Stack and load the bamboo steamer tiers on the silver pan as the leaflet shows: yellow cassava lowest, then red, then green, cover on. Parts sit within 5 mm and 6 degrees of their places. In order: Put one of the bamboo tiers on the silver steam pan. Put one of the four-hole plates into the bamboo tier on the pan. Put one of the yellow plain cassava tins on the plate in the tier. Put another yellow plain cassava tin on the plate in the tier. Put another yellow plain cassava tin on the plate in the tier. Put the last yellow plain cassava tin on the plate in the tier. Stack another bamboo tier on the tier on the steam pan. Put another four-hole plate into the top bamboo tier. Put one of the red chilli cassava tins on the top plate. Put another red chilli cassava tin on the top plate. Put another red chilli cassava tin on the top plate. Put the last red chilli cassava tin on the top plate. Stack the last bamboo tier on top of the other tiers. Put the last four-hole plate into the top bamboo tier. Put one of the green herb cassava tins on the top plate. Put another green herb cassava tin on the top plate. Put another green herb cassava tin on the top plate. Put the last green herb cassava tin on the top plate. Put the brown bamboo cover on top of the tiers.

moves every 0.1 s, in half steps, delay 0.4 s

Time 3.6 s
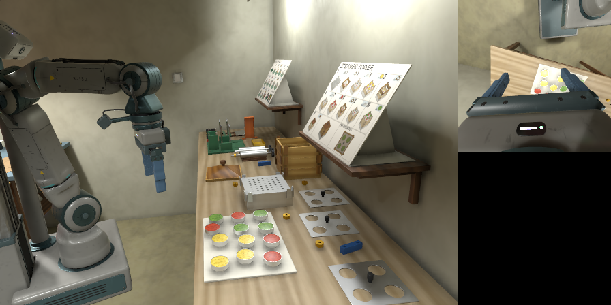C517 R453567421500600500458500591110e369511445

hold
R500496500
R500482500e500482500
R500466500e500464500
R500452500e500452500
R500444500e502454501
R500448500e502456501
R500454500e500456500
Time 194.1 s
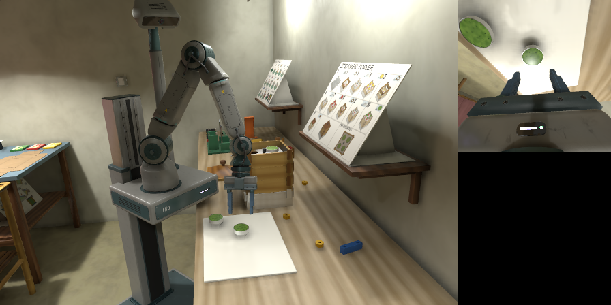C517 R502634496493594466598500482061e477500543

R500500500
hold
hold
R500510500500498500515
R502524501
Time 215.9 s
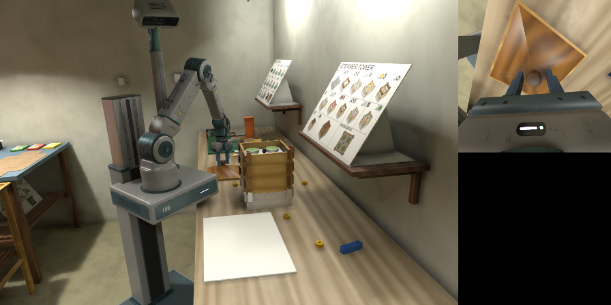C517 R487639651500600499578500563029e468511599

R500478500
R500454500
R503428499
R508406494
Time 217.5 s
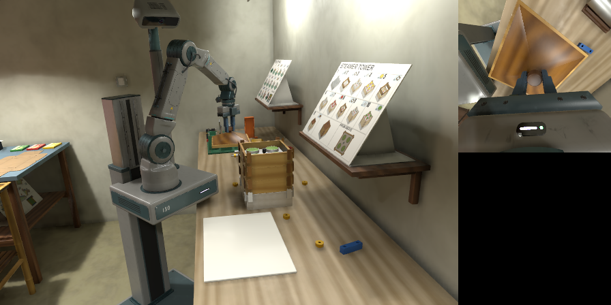C517 R501587639500600499577500564029e455492571

R582452437500498500500
R583458433
R586466432
R586474432498498499500
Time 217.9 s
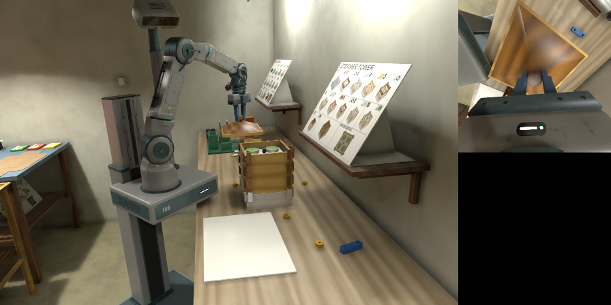C517 R516573627500600500576500565029e456491566

R586482432
R580492438501498498500
R568502447501498498500
R549512460
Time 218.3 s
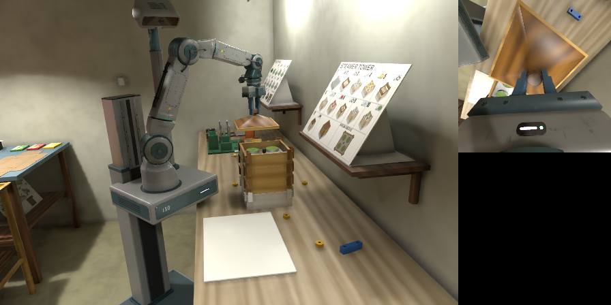C517 R533565613500600500576500566029e463493563

R529516476
R512514489
R503506497
hold
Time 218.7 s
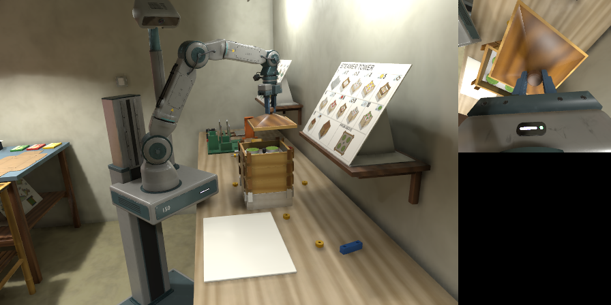C517 R548564601500600499574500567029e470497561

hold
hold
hold
hold
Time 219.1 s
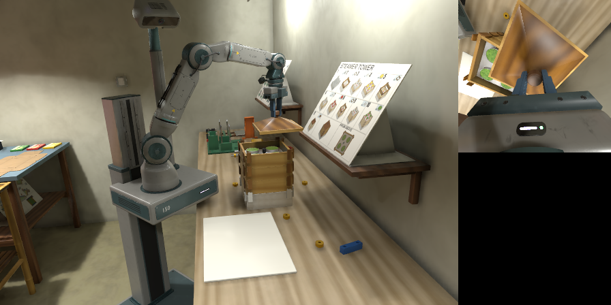C517 R551567599501600499574500567029e472497561

hold
R490498486
R480498466
R464498437
R454500415
R447504406501500503500
R446508408
R454514417
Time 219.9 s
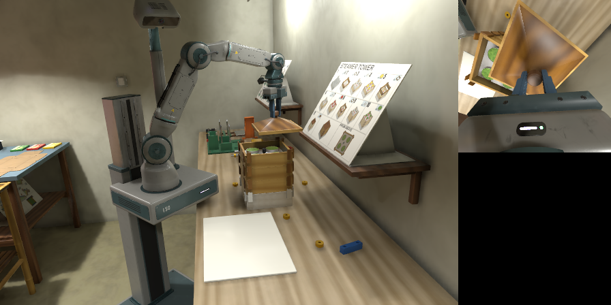C517 R548567594501600499574500567029e467494558

R462520430
R475524456
R487528477
R494530492
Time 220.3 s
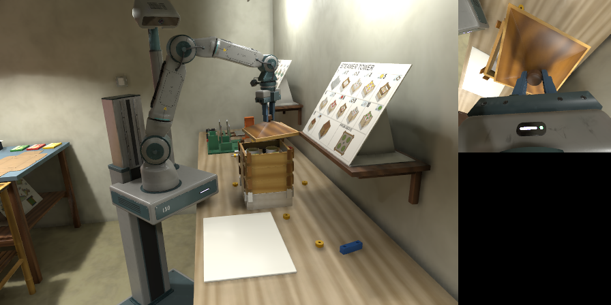C517 R538569577500600501574499568030e454489551

R499528497
R500524500
R500520500
R500522500
